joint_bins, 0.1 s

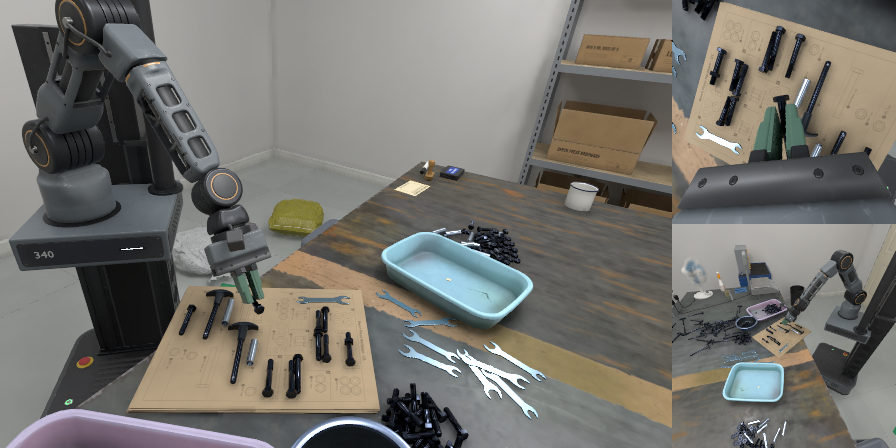R joints -48 33 110 104 -13 103, 446 370 110, 52 26 -81, 32 -94 -9, 9. Torso joints 464. Camera 998 359 540, -85 24 -46, 24 97 6

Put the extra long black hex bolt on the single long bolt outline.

131 131 125 137 121 128 0 128
